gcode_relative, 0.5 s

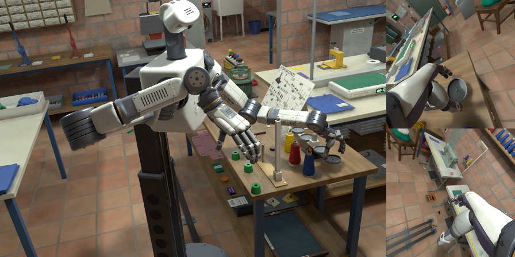R 359 -420 475, 0 -1 -100, 96 -29 0, 96, tips 15 -12 123, 21 106 124, 4 106 125, -13 107 122, -28 104 102. L 650 268 88, -1 2 -100, -70 -71 -1, 81, tips 15 1 125, 24 -94 126, 6 -95 125, -10 -41 58, -22 -41 52. Base. Camera 549 -1262 976, -31 84 -44, 95 30 -10

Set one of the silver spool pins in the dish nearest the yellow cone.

T2 G91 G1 X-62.0 Y21.3 Z65.2 A0.0 B0.1 C6.9 S84.7
T2 M100 (ring) 0.2 0.5 4.9
T2 M100 (little) 0.4 1.8 3.6
